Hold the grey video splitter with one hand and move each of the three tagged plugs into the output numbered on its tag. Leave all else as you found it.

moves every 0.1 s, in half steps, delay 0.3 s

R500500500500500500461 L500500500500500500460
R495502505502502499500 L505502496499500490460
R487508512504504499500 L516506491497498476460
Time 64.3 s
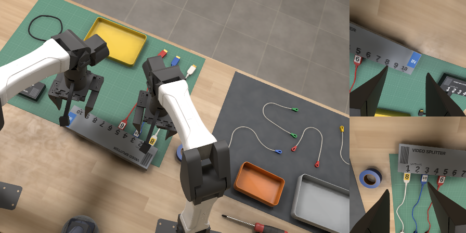C566 R517754342501600497402501520075 L459753357499600498402500521075

R476512519505508496500 L525508485496496466460
R470516525505510496500 L528510482495496462465
R461518532507512496500 L528510482495496460500
R456520535508514498500 L528510482495496460500
R448524538510516497500 L529508484495494460500
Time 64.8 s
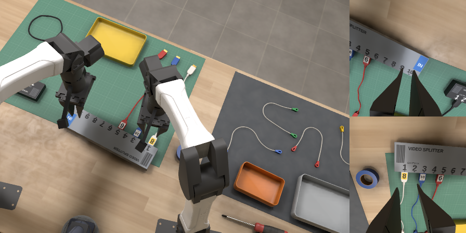C566 R513756345502600499403502524036 L463755355518598496403518519000

R447526540511518495500 L529510484495496460500
R447528540511518495500 L529510484494496458500
R450528537509516495500 L528512482494496458500
R457528533508514498500 L526512482495496460500
R465530529508514498500 L525512485495496460500
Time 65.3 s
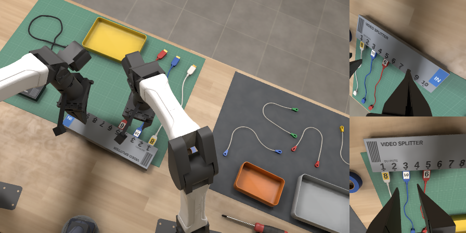C566 R502761353506600506407503537036 L470758351548587493414549514000

R474532520505512496500 L521516486495496460500
R484534509505510495500 L517520487495496460500
R491532505503508497500 L509524489493496462500
R496526501503506497500 L504526493492496465500
R500520500 L501522496494498473500
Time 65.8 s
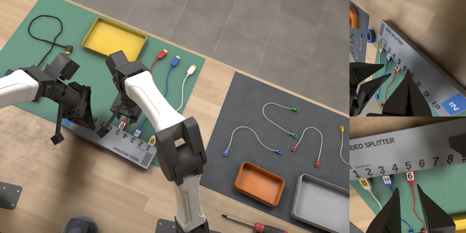C566 R495768359509599510411504546036 L475762348573567492433574509000

R501514498499502498500
L499506496
hold
R499508498 L497504497
R498514499 L500510494498500499500
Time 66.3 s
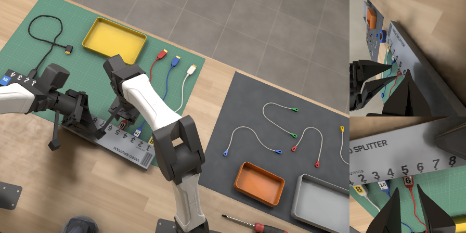C566 R495770359510599511413503549036 L476766347584553491447585506000

R497522497498500501500 L509522487
R497530497 L509526489499498498500
R495534497498502501500 L509522489
R496532501 L503518495499498502500
R496526499500500500464 L497520497497498505500
R498518499 L490528495496498509500
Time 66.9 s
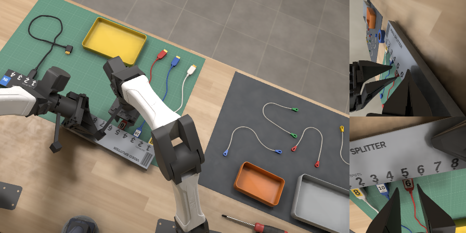C566 R494774359510599511413503549036 L477769345585552492448585505000

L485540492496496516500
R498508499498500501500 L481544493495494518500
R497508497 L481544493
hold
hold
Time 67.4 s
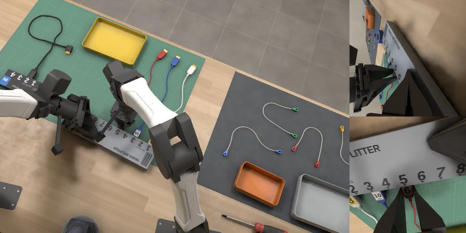C566 R495777360510599512413503550019 L477771344584554491446584505000

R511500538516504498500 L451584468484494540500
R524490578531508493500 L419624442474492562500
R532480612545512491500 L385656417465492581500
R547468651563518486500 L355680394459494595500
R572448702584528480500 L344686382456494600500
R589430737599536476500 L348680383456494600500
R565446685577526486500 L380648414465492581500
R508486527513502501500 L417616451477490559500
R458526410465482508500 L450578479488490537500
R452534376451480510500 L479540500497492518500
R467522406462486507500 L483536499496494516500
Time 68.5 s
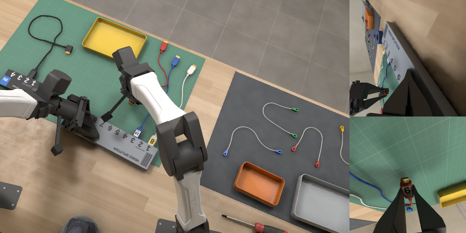C566 R504771384521588542420490559019 L477771344584554491446584505000

R484512451 L484536496
hold
hold
R487508499492498500500 L480538497494494516500
R474512503485494500500 L482538497
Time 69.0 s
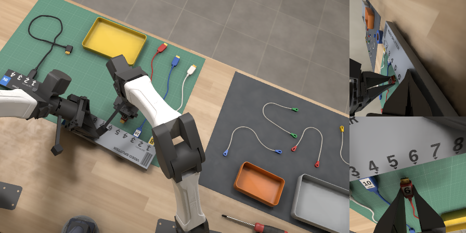C566 R496775366512597521414499552019 L477770345585553492448585506000

R467512509486494502500
R471508508488496501500
R480504502
R484502494
R490498486501500502500
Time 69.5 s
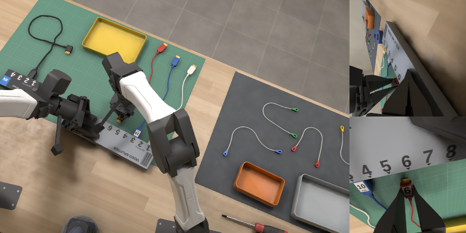C566 R492777367511598514413502549019 L477770345585553492448585506000

R493494483
hold
hold
R497492497
R497492497
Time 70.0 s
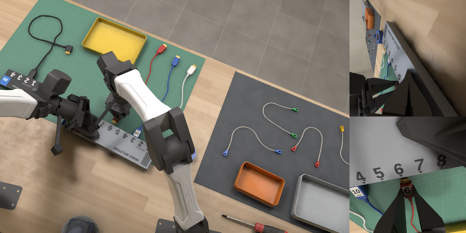C566 R490777366510599513413503549019 L477770345585553492448585506000

hold
R493494491
R492494488
R492496486
R492496488
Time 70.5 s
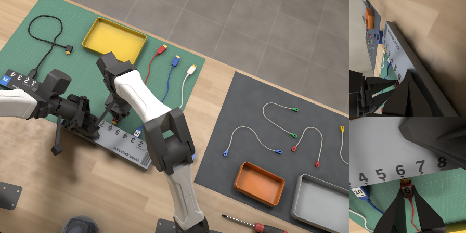C566 R490777366510599513413503549019 L477770345585553492448585506000

R493494490
R495496491
R495494491498498501500
R497494488
R496492480494498502500
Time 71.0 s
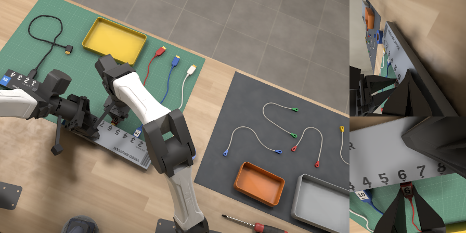C566 R489777364510599513413502550019 L477770345585553492448585505000

R498494471490498503500
R498494471488496501500
hold
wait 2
R480498431476494503500 L458582506498484538500
R466502389462488505500 L432624515502474560500
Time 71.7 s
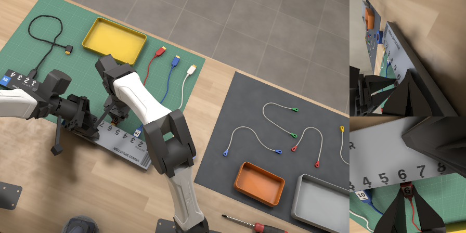C566 R489776363510599512413503549019 L477770345585553492448585505000

R458498346443486506500 L405658517506470577500
R453494306427484508500 L381682520507464591500
R445484264410484513500 L370694525510462599500
R438476231396484515500 L363698531513458602500
R439474228391484512500 L361696531515458602500
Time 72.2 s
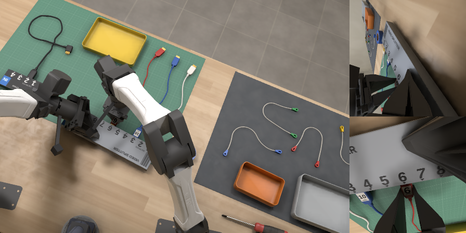C566 R488776361510599511413503549019 L476772345584554493446584505000

R440474238394484507500 L365690530
R448484282412484506500 L379676526510462593500
R460494339436488508500 L397656519506468579500
R471500392459492508500 L427622515502474560500
R484502444480494504500 L454588507499482540500
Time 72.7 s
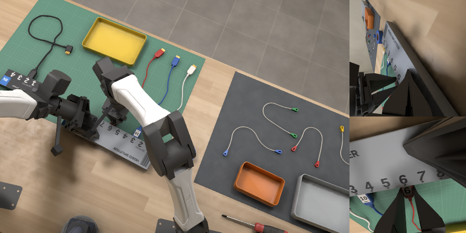C566 R488776360511599512412504548019 L476772345583555493445584505000

R498496501502500499500 L471562502495488526500
R513492546518504497500 L482540497494494516500
R517490551520506496500 L484538496494494516500
R514488548520504496500 L482538497
R511488547520504496500
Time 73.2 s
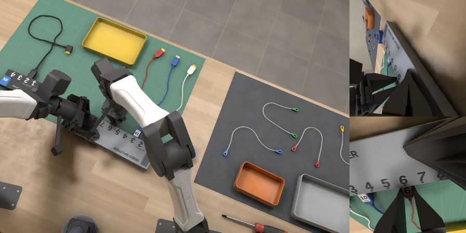C566 R489776363512598516413503549019 L477770345585552492448585506000

hold
R510488543518504497517 L483534499494494516500
R504492522510502499500 L488504503496498507500
R498492501502498501500 L495478505499500498500
R496472495 L512474497501500496500
R505450495506500498500 L529486485
R528450488519500493500 L536500481
R551468475530500487500 L532506482
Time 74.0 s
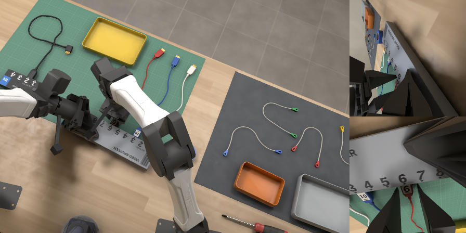C566 R488776362512598516413502549036 L477768345585552492449586506000

R573486463534500482500 L521516486501500502500
R577498463534500482500 L510524491
R568512470529500485500 L498528494497500505500
R554528476520500490500 L491528496496498509500
R530538483509498493500 L486536494496496516500
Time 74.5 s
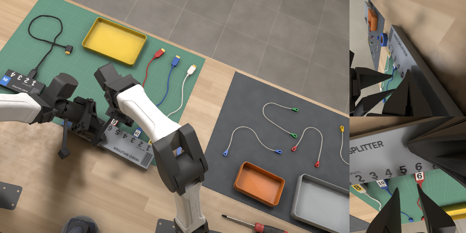C566 R498769358520592533413501549036 L483768342586551493449586506000

R511540488501498496500 L477548494493494521500
R505524496 L477550494493494521500
L477548492
hold
hold
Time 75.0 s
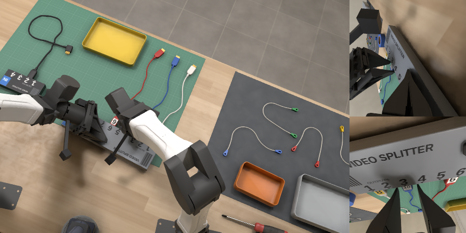C566 R506775353525587543413501549036 L483770342585552492449586506000

R506508500499502498500
R509510504499502498464
R507510504
hold
hold
hold
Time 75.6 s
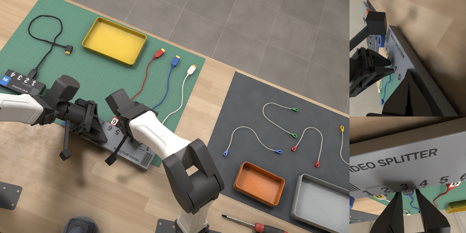C566 R507777354526587543413501549019 L483770342585552492449586506000

hold
R512488534516508498500 L442594465484494544500
R518470563530512496500 L407638437471492566500
R528454592544518494500 L368672411463492588500
R539434622560526491500 L335698387455494604500
R558404658580538488500 L322702378453496611500
R571382683594544486500 L325694382452494609500
R555406649574534489500 L360662411461492588500
R536438604550522494500 L404628448473490564500
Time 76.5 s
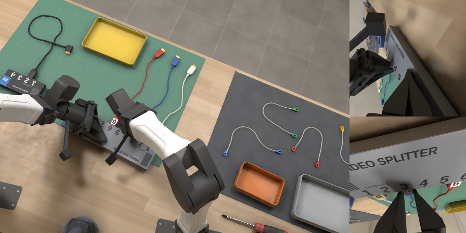C566 R508776355527585545414501551019 L483772340584554490447584505000

R520462561530512498500 L443582477484490540500
R508482527513506501500 L476546496493492521500
R506486519509504502500 L480542497493492519500
L482542495493494519500
R506486521
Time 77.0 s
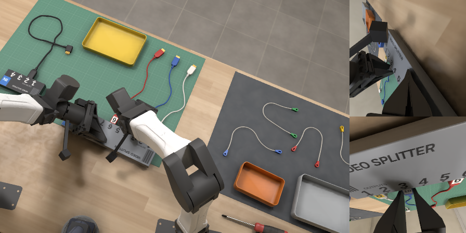C566 R508776357527584547414500551019 L483770342585552492449585506000

L480544495
R507486525 L474552491492492523500
R509476545518504499500 L445590468483492542500
R514464571530504498500 L408634441473492566500
R523444602545510496500 L369668413463492588500
R536418633561522495500 L336694391457492604500
R548390644574534496500 L325700382454494609500
R548392617569534495500 L328694385454494607500
R516458541527512499500 L361662415465492587500
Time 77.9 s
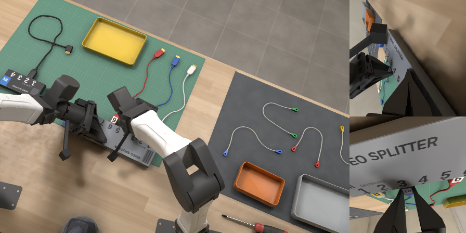C566 R510773365530578555414496552019 L482771340584554491446584506000

R477536457478486502500 L405626450474488563500
R460580397445472503500 L444584479486490539500
R457584377437470506500 L477546500493490521500
R471556413455480504500 L481542499494492516500
R487528456 L480542497
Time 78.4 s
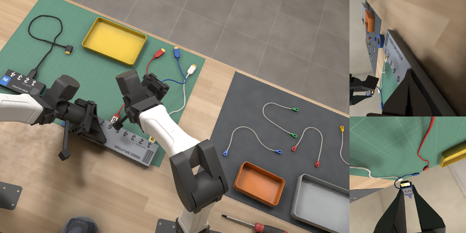C566 R513764376535566567419486557019 L482771341584553491447585506000

L480544497
hold
hold
R482498509496498499500 L487512504498496509500
R460490522494496500500 L489484512501498498500
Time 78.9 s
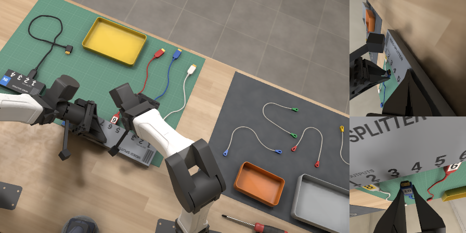C566 R508773362526581553413496549019 L483770342585552492448585506000

R434482540492496502500 L467484522504496491500
R418482546494498502500 L442492529504494484500
R404488548494498502500 L418502540505490480500
R398498544492496500500 L408502549507488475500
R395512540492496500500 L407498552507488473500
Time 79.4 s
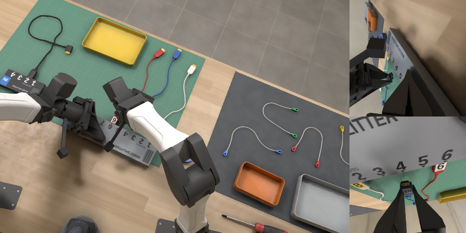C566 R500771367525583550412498548019 L479768345587548494452587506000

R398524535492496500500 L412500548505488476500
R408530526 L426502538504490478500
R421530521494498500500 L442504529503494482500
R435526514 L465508516501496489500
R449522512496498501500 L487514506
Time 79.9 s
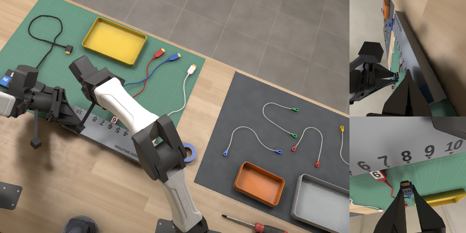C566 R477772378524585547411500546019 L459768357595531504469595507000

R468516499 L497516503501498502500
R481510491 L497518503497496505500
R490500486 L496522501496494509500
R495492489500500500500 L496528501496494509500
R500490492 L494530502497494511500
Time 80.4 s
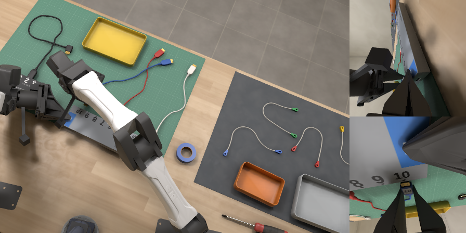C566 R466776380523586545410501545019 L453771360596527508473596506000

R500490494502500501500
hold
hold
hold
R492488500
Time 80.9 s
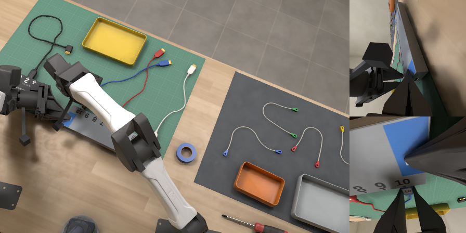C566 R466776379523586545410501544019 L453771360596527508473596507000

R489488497
R488488495
R491492492
R494492493
R498490492
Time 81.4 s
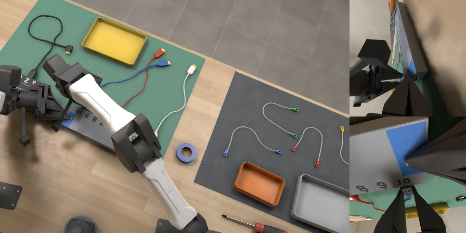C566 R464775378523586545410501544019 L453771360596527508473596507000

hold
R500490492500500500500
R497492482496498501500
R495494474492498500500
R495494474
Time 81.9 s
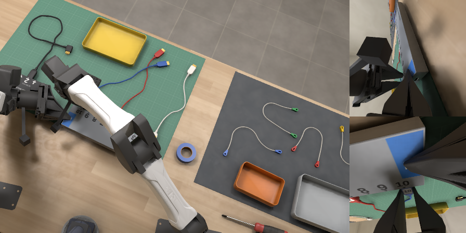C566 R464775377523586545411500545019 L453771360596527508473596507000

R495494476492496500500
hold
R495496476
R491498469490494501500 L493536504496490516500
R473510433476488503500 L484568515497480532500
R452522391462480505500 L471604529498470551500
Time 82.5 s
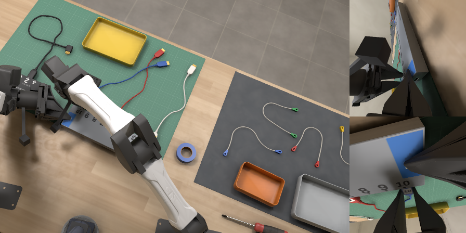C566 R464775377523587545411500545019 L453771360596527508473596507000

R438526349448474507500 L456636534498462567500
R425528305432470509500 L439660540500456581500
R415530260418468513500 L432670545502452589500
R408530223406464514500 L424678549504450593500
R411530224407464510500 L421678552
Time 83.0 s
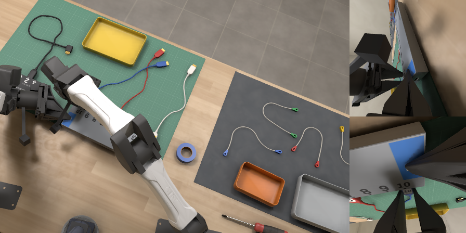C566 R463776374522588542410502544019 L453772360595529509471595506000

R412528236408466506500 L424674549
R424526285426470504500 L435660542501456583500
R438524341448476509500 L449642533501462570500
R456520396469484507500 L466608526500472552500
R476510451487492504500 L482570518501480533500
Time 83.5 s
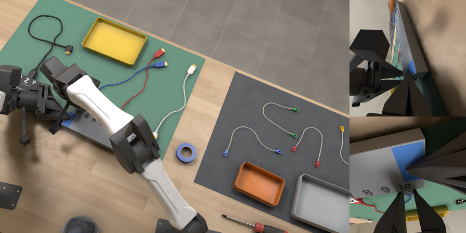C566 R463776373522589540410503543019 L453772360595529509471595505000

R497496503502500499500 L492546509500488521500
R519484544516508498500 L495528505499494513500
R521480550518508499500 L497526503499494511500
R520480548518508499500
L495528505
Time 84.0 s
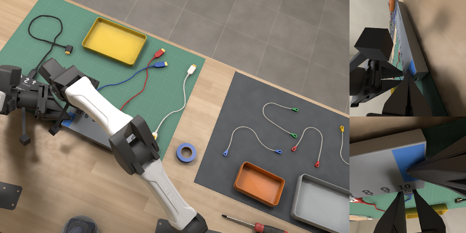C566 R464775376524586545411502545019 L453771360596527507472596505000

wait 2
R504488522509502502517 L494494508503498503500
R497490503502500501500 L496466507506502498500
R498476499501498502500 L521466494502504501500
R508458500501500502500 L552482479500504506500
R540454487497500505500 L580496467498504513500
R572460469493500506500 L596500456496504516500
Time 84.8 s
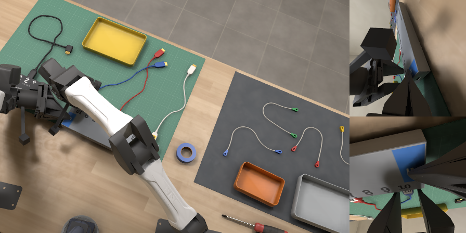C566 R464774375524587544410502544036 L454767359596526506473596507000

R600476451486500508500 L606496455496506516500
R610486448482502511500 L610496454496506516500
R613498445480502510500 L607500453494506516500
R615504442477502509500 L605504451493506519500
R615504442477500509500 L597508454493506519500
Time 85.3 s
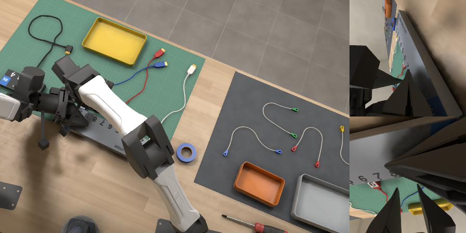C566 R478768370520590539411501545036 L473766351593536502464593505000

R613502445478500510500 L588506458494506516500
R610500448482500509500 L575504464496506514500
R602502450486502508500 L559504473495504512500
R582514460491500505500 L537510483
R560528470 L519518493
